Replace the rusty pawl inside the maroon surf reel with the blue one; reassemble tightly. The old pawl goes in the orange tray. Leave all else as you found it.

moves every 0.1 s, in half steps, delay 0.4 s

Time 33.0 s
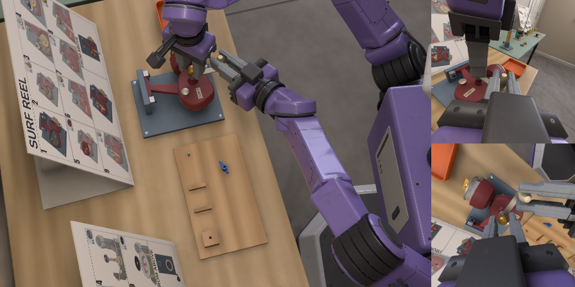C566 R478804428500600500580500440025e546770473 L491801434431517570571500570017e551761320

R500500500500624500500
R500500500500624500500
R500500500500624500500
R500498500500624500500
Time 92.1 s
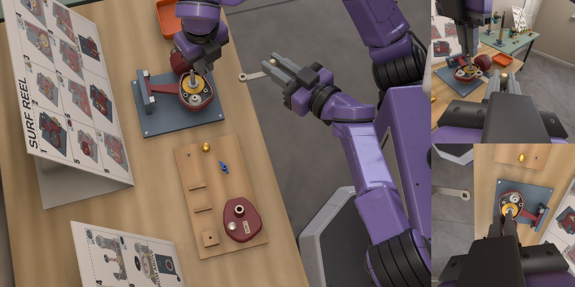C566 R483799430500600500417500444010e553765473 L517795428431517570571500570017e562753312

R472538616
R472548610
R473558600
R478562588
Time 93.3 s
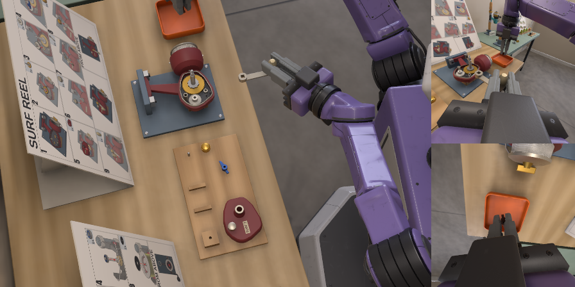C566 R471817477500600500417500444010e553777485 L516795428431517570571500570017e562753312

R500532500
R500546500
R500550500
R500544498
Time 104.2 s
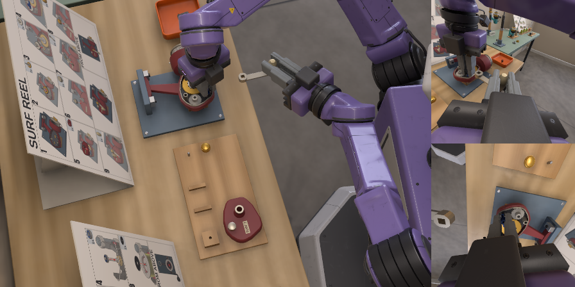C566 R485815423501600500419501441010e549771476 L517795428431517570571500570017e562753312

hold
hold
hold
hold
hold
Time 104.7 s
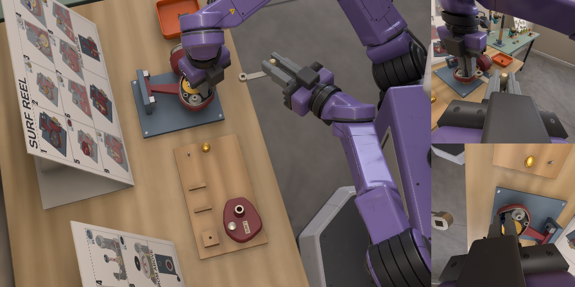C566 R485816423500600500419500441010e549771477 L517795428431517570571500570017e562753312

R498506500
R500506502
R502506500
hold
R502504498
R500504498
R500506496
hold
R498504498
hold
R496506500
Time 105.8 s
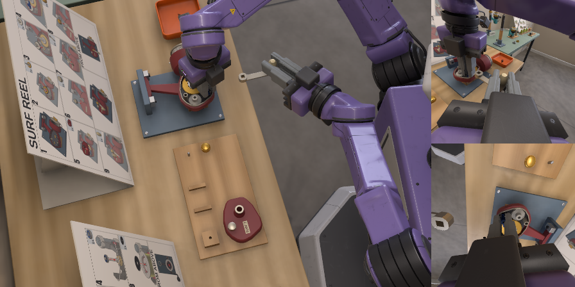C566 R485816423500600500419500441010e549771476 L517795428431517570571500570017e562753312

hold
R498506502
R498504504
R498506506
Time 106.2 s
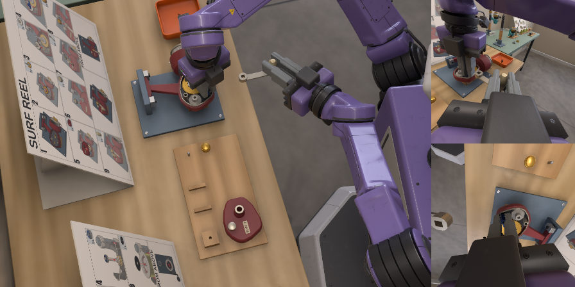C566 R485816423501600500419500441010e549771476 L517795428431517570571500570017e562753312

R500506506
R502506504
R502506504500500500500
R504506504
R506506504
hold
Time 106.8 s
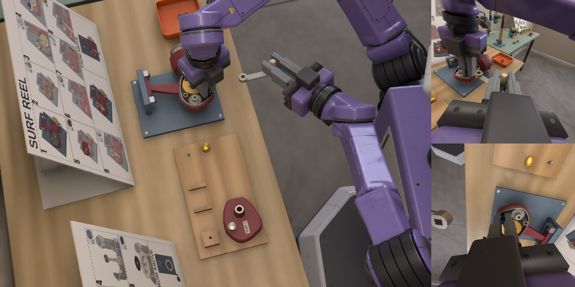C566 R485816424500600500420500441010e549771477 L517795428431517570571500570017e562753312

R506506502
R506506500
R504504498
R500504496
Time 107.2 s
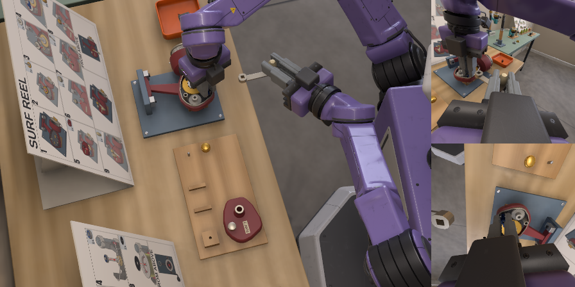C566 R485816424499600499420499440010e550771478 L516795428431517570571500570017e562753312

R498504496500498498500
R496506496
hold
R496504498
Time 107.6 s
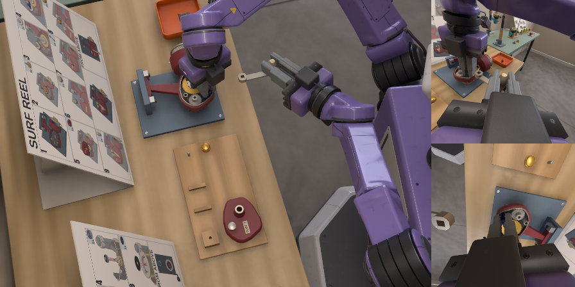C566 R485816424500600500419500441010e549771477 L516795428431517570571500570017e562753312

hold
R498506500
R498506498
R496506496
R496506494
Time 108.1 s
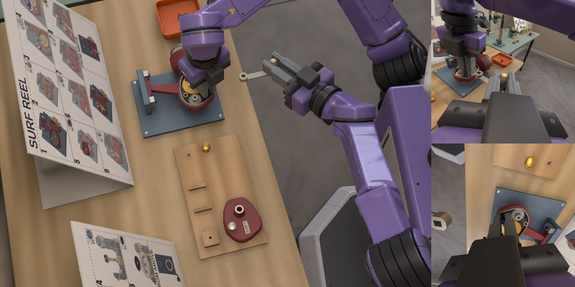C566 R485816423500600500420500440010e549771476 L517795428431517570571500570017e562753312

hold
R493504492
R498500498500500500500
hold
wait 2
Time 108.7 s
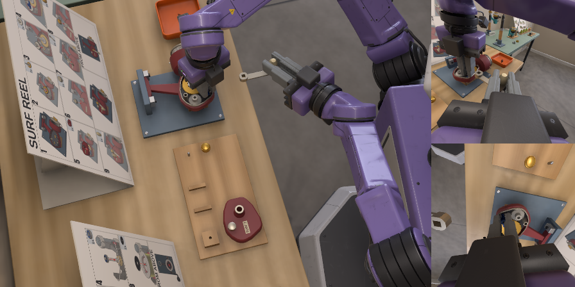C566 R485816423500600500420500440010e549771476 L517795428431517570571500570017e562753312

hold
R500500498500500500500
hold
hold
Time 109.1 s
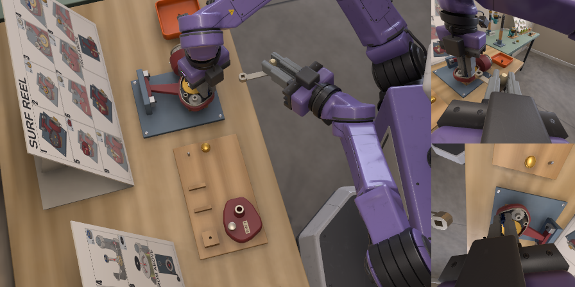C566 R485816423501600500420501440010e549771476 L517795428431517570571500570017e562753312

hold
R500500498500500500515
R500500498500500500509
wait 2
R500496500
R498482500
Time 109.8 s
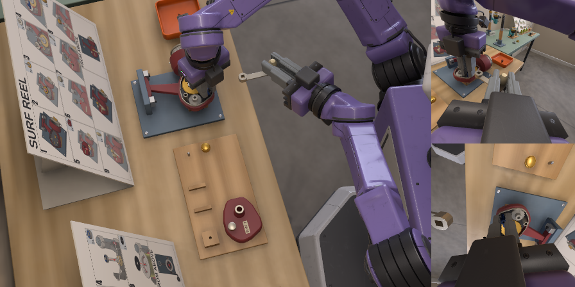C566 R485816423501600501420501440025e549771476 L517795428431517570571500570017e562753312

R498460500498500502500
R498434498
R501422492498492502508
R506432476500472500500
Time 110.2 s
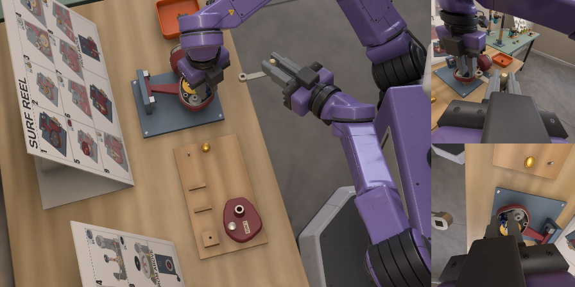C566 R485815423501600501420501440019e549770476 L516795428431517570571500570017e562753312

R513456453500446500500
R517486431500420500500
R520504416500402500500
R522516408500394500500
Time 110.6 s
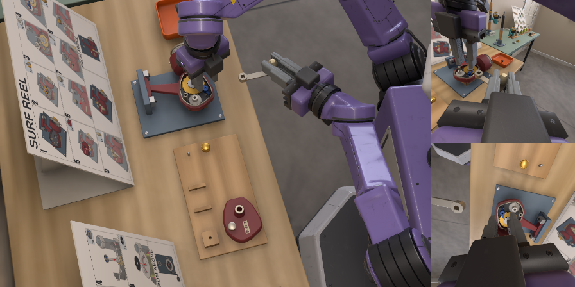C566 R485805423500600499421499438027e550767473 L517795428431517570571500570017e562753312

R524518406500392500500
R524520406498390500500
R524518406498390500500
R524518406498390500500
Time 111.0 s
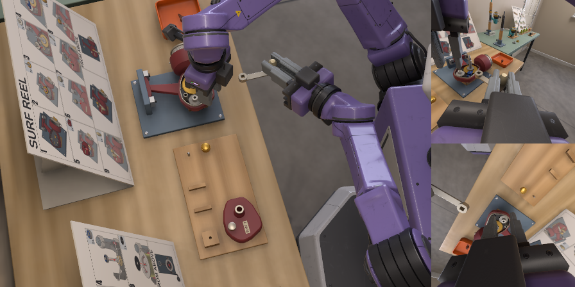C566 R488802408500600500468500405027e548764465 L517795428431517570571500570017e562753312

R524518406500390500500
R524518406498390500500
R524518406498390500500
R524518408498392500500
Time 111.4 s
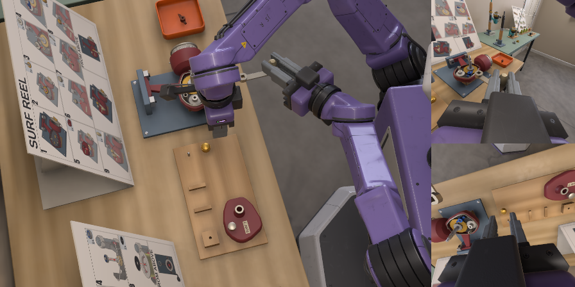C566 R492805394501600500526500404027e544764460 L517795428431517570571500570017e562753312

R524518408498392500500
R522518412498398500500
R521516420498406500500
R514512439500428500500
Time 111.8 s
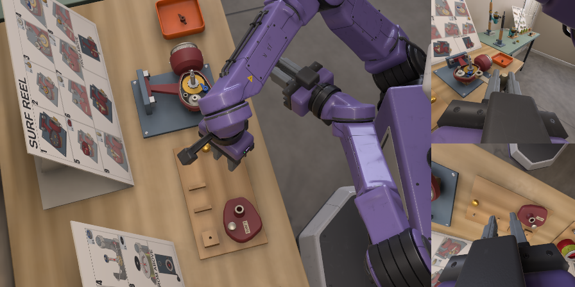C566 R496808377501600500581500442027e539764450 L517795428431517570571500570017e562753312

R511508457500450500500
R504504478498474500500
hold
hold
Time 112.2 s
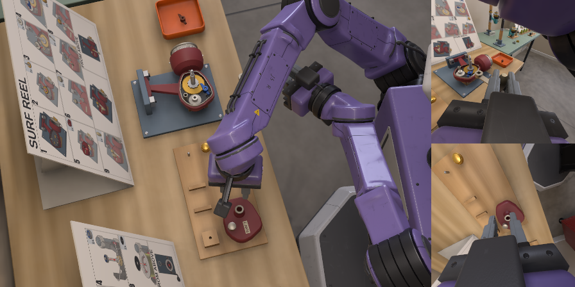C566 R500812362501600500600499499027e536766439 L517795428431517570571500570017e562753312

R500500500500500500500
R502500500
R502504500
R502518502
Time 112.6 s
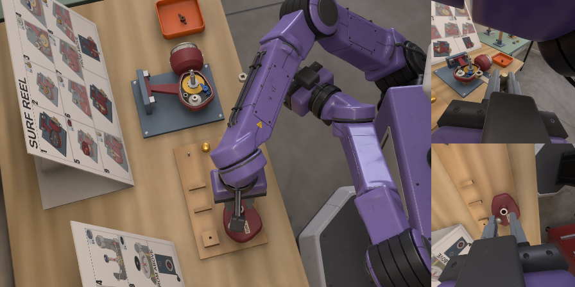C566 R501812358501600500599499516027e535767434 L517795428431517570571500570017e562753312

R502532502500500502500
R502540500
R500540500
R500538500
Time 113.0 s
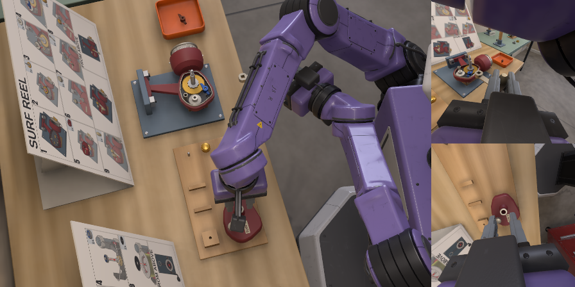C566 R501813358501600500599499516027e535767435 L517795428431517570571500570017e562753312

R500530500
R500518500
R500508500
hold
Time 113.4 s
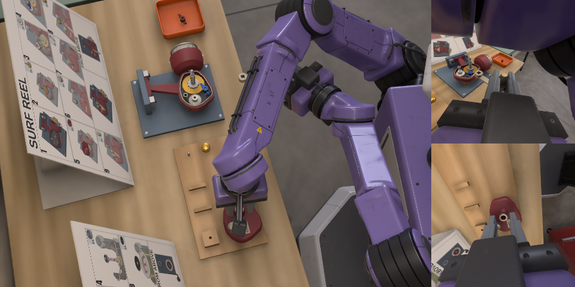C566 R502820358500600500599500516027e533769436 L517795428431517570571500570017e562753312

hold
R500500500500500500473
hold
hold
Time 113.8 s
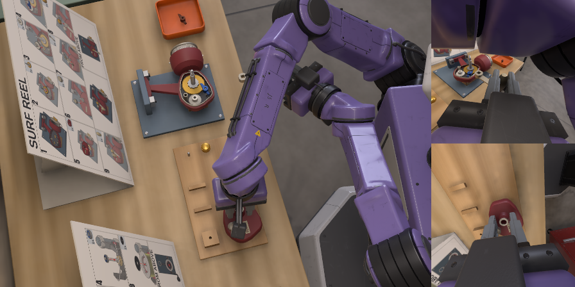C566 R502823358500600500599500516027e532770437 L517795428431517570571500570017e562753312

hold
hold
hold
R500484500
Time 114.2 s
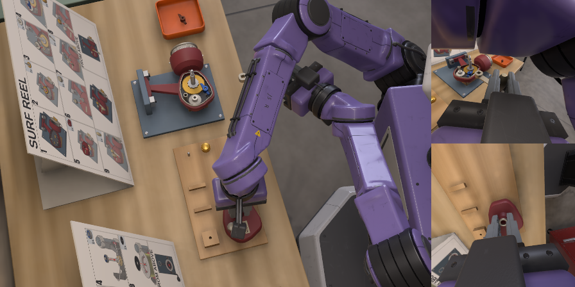C566 R501823358500600500599500516016e532770437 L517795428431517570571500570017e562753312

R500466504
R495450518
R489442539
R477444570
R470450592
R465454605
R465456609
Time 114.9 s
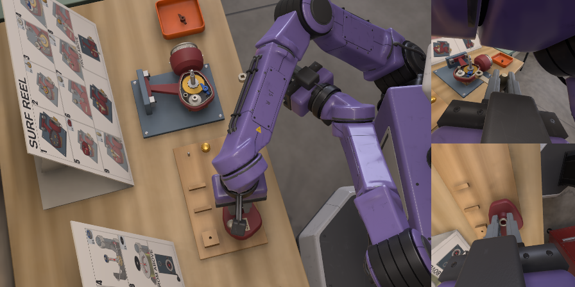C566 R501817360500600500599500516016e534768438 L517795428431517570571500570017e562753312

R465456609
R465456609
R465456609
R465456609
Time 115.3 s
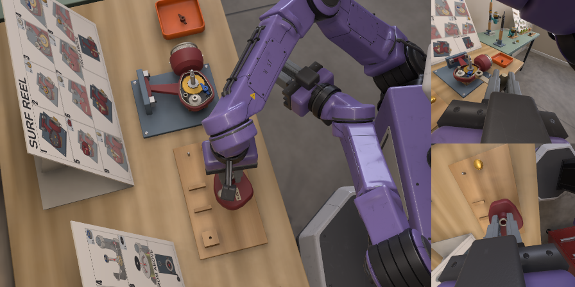C566 R495808376500600500599500516016e538765449 L516795428431517570571500570017e562753312

R465458609
R464462611
R464470613
R464482611
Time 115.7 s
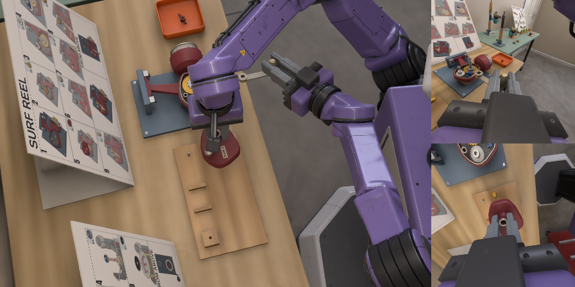C566 R489800395500600500599500516016e543764458 L517795428431517570571500570017e562753312

R467498601
R474510582
R484524553
R492530527
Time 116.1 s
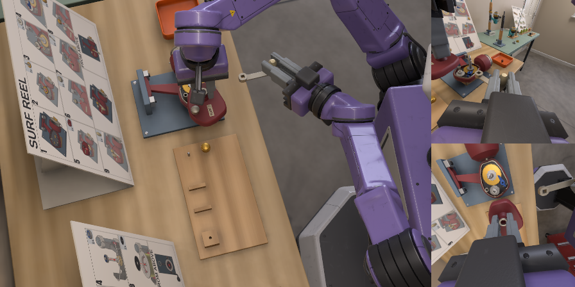C566 R483794412500600500599500516016e546764463 L517795428431517570571500570017e562753312

R497524508
hold
R500502498
R502500498
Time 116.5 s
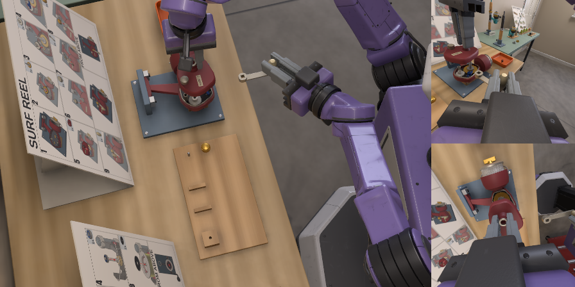C566 R478796428500600500599500516016e547766469 L517795428431517570571500570017e562753312

hold
hold
R500504500
R500508500
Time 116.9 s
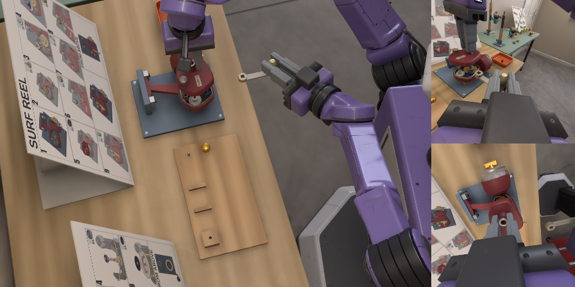C566 R478799428500600500599500516016e547767470 L517795428431517570571500570017e562753312

R500512500
R500512500
R500514500
R502514500
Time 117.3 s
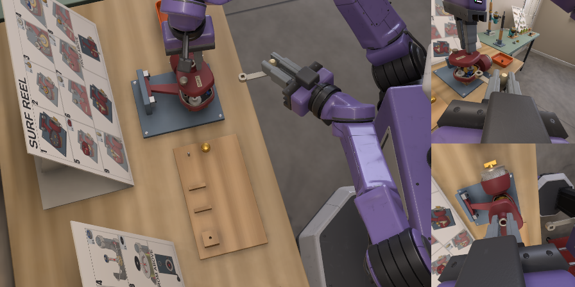C566 R478799428500600500599500516016e547767470 L517795428431517570571500570017e562753312

R502512500
R500512500
R500512498
R500512498
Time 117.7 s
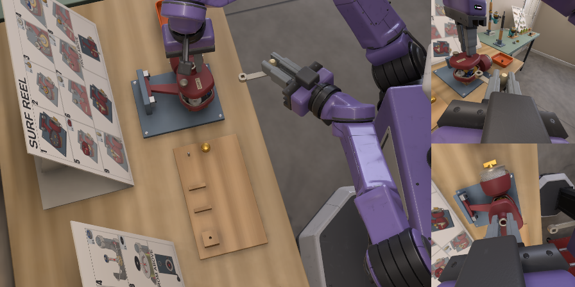C566 R478802428500600500599500516016e547768471 L517795428431517570571500570017e562753312

R500512500
R500512500
R500512500
R502512500
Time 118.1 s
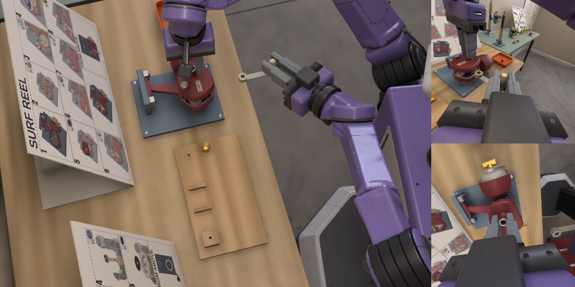C566 R478804428500600500599500516016e547769472 L516795428431517570571500570017e562753312

R502514500
R502514500
R500512500
R500512500
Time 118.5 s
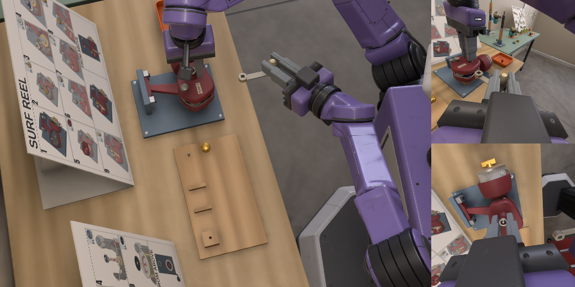C566 R478807428500600500599500516016e546770473 L516795428431517570571500570017e562753312

R500510500
R500508500
R500506500
hold
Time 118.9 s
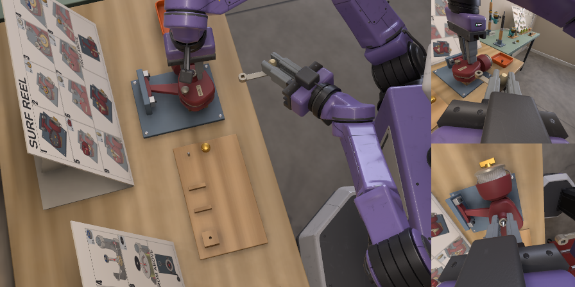C566 R478809428500600500599500516016e546771474 L516795428431517570571500570017e562753312

R502504500
R502504500
R500506500
R500506500
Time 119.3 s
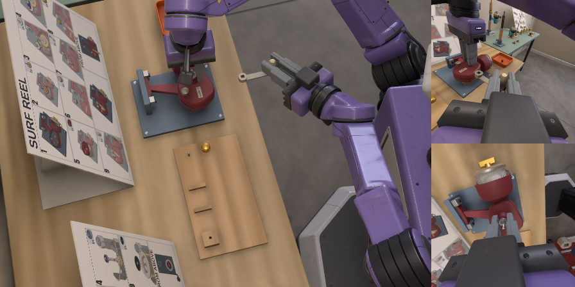C566 R478811428500600500599500516016e546772475 L517795428431517570571500570017e562753312

hold
R500500500500500500500
hold
hold
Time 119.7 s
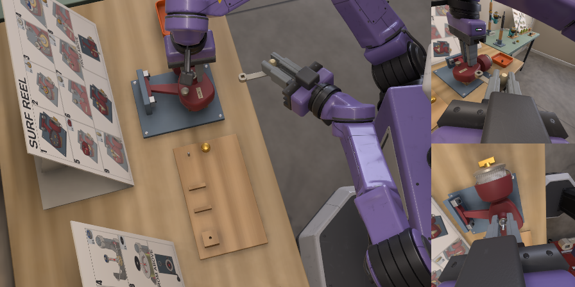C566 R478811428500600500599500516016e546772475 L517795428431517570571500570017e562753312

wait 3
R502500500500500500515
R502500500500500500511
hold
hold
R500494498
R500480498
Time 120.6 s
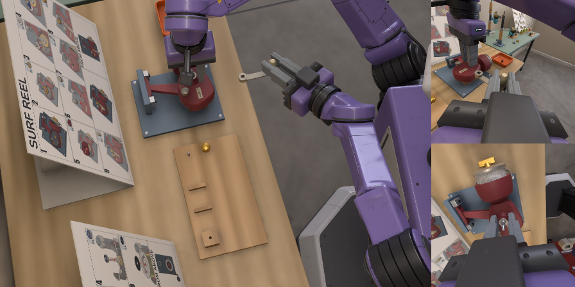C566 R478811428500600500599500515031e546772475 L517795428431517570571500570017e562753312

R498460498500498500494
R498442494500488500500
R495440486500470500500
R490456479500440500500
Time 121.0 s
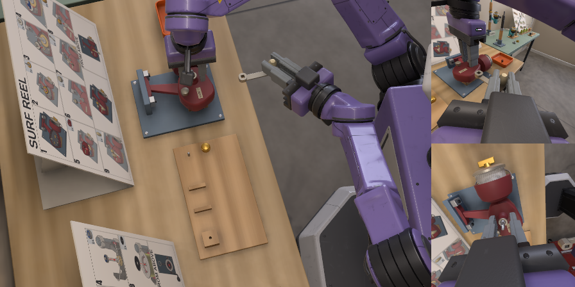C566 R478810428500600500599500515027e546772475 L516795428431517570571500570017e562753312

R488478473500414500500
R486494471500398500500
R486508473500400500500
R488524475500416500500
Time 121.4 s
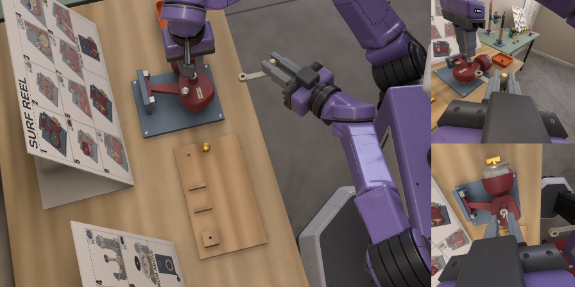C566 R477801427500600500596500526021e546768471 L517795428431517570571500570017e562753312

R490540479500440500500
R495548488500466500500
R498548496
R500540500
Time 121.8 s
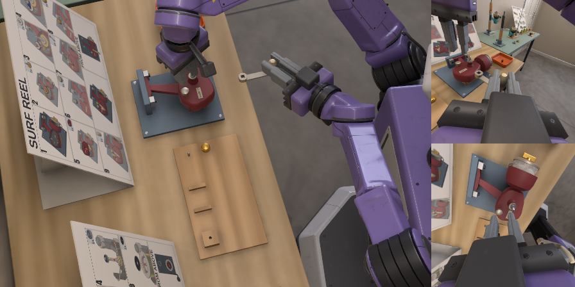C566 R475801421500600500561500579021e543767465 L517795428431517570571500570017e562753312

R500530500
hold
R500504500500500500479
R500500500
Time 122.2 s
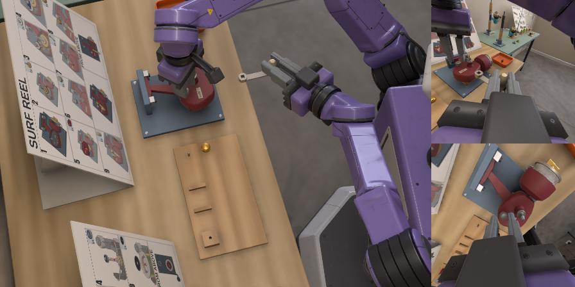C566 R474809420500600500548500588021e542770467 L517795428431517570571500570017e562753312

hold
hold
hold
hold
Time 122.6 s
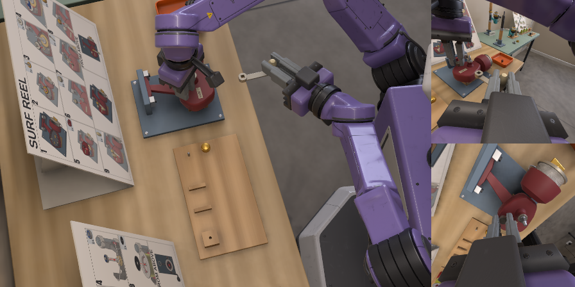C566 R474812420500600500548500587014e541771468 L517795428431517570571500570017e562753312

R500500500500546500500
R500500500500592500500
R500500500500626500500
R500500500500632500500
R500500500500634500500
R500500500500634500500
R500500500500634500500
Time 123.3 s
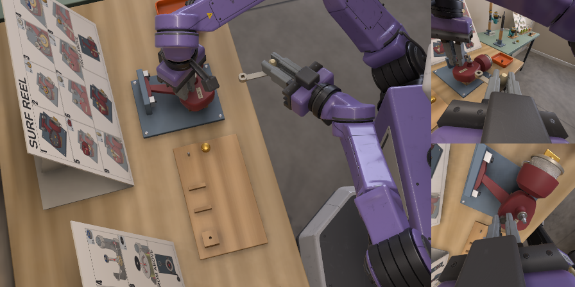C566 R474812420500600500575500567014e541771468 L517795428431517570571500570017e562753312

R500500500500634500500
R502500498500634500500
R502500498500634500500
R502500498500634500500
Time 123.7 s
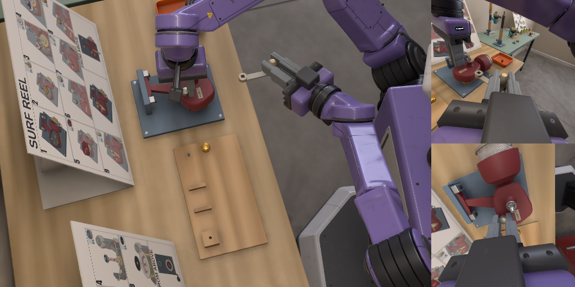C566 R474812420500600500600500491014e541772468 L517795428431517570571500570017e562753312

R500500498500634498500
R500500498500634498500
R500500498500634500500
R500500500500634500500
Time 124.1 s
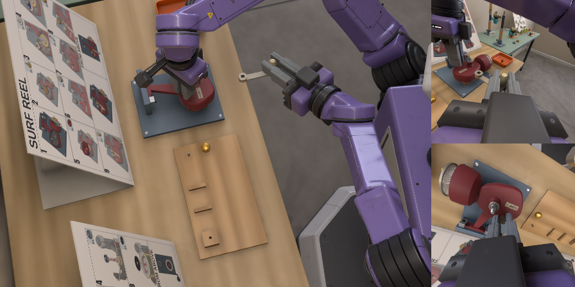C566 R474812420500600500561500421014e541772468 L516795428431517570571500570017e562753312

R500500500500634500500
R500500500500634500500
R500500500500634500500
R500500498500634500500
